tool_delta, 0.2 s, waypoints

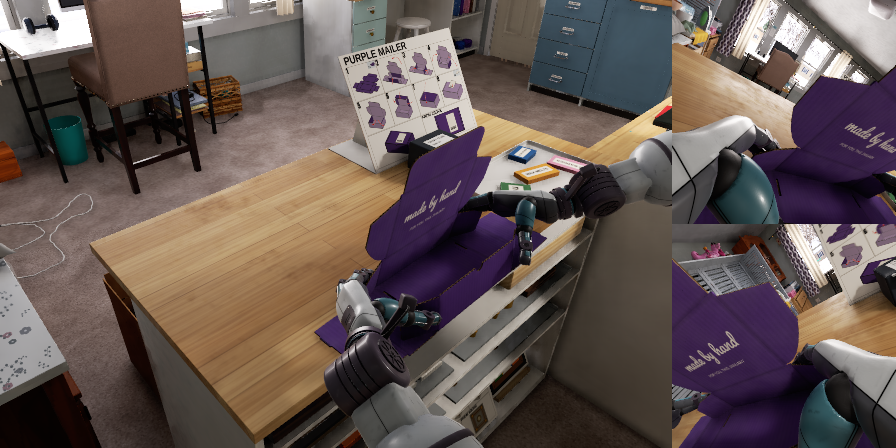R 282 607 822, -65 41 -64, -69 2 72, 119, tips 22 -33 141, 30 148 140, 6 150 141. L 104 608 659, 64 44 63, 71 -2 -71, 119, tips 22 13 151, 31 -131 152, 6 -132 152. Base. Camera 652, 0 57 82, 100 0 0

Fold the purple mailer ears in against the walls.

R503502504499501501500t500500500i500501500m500500500 L495500496500500500500t500501499i500499499m500500499 B500500500
